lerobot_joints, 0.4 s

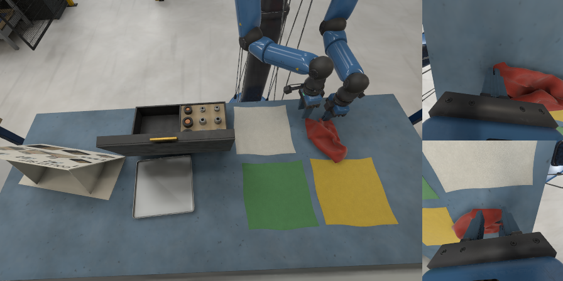R joints -34 10 97 3 -100 -55, 439 45 102, 7 12 -99, -100 0 -7, 40. L joints -4 -1 95 0 -94 -85, 428 190 14, 0 0 -100, 100 1 0, 2. Torso joints 802. Base. Camera 896 -363 788, -46 0 -89, 8 100 -4
{"right_j1.pos": -34.3, "right_j2.pos": 10.4, "right_j3.pos": 96.6, "right_j4.pos": 3.5, "right_j5.pos": -99.8, "right_j6.pos": -55.1, "right_grip.pos": 42, "left_j1.pos": -4.3, "left_j2.pos": -1.2, "left_j3.pos": 95.1, "left_j4.pos": -0.2, "left_j5.pos": -93.8, "left_j6.pos": -85.4, "left_grip.pos": 2, "t1.pos": 802.0, "forward.pos": 0.0, "left.pos": 0.0, "turn_left.pos": 0.0}

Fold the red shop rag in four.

{"right_j1.pos": -34.3, "right_j2.pos": 10.4, "right_j3.pos": 96.6, "right_j4.pos": 3.5, "right_j5.pos": -99.9, "right_j6.pos": -55.0, "right_grip.pos": 42, "left_j1.pos": -2.6, "left_j2.pos": -1.5, "left_j3.pos": 96.8, "left_j4.pos": -0.2, "left_j5.pos": -95.4, "left_j6.pos": -87.0, "left_grip.pos": 3, "t1.pos": 801.9, "forward.pos": 0.1, "left.pos": 0.0, "turn_left.pos": 0.0}
